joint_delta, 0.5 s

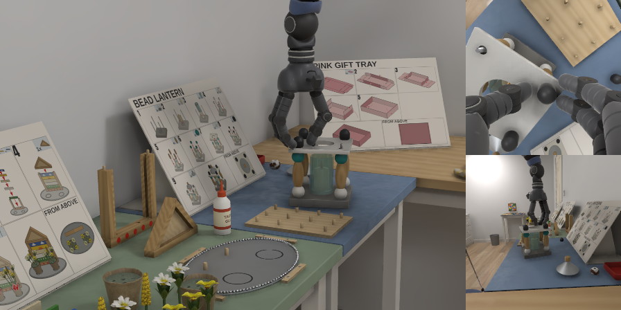R joints -25 117 14 117 -67 16 110, 588 -570 164, 0 0 -100, 94 33 0, 32, tips 0 -26 176, 15 28 177, -15 28 178. Torso joints 642. Base. Camera 729 1198 538, 1 -97 -23, -100 -1 -2

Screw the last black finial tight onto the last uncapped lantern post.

R517524508486489537442499t500499500i500498501m500498500 B500500500
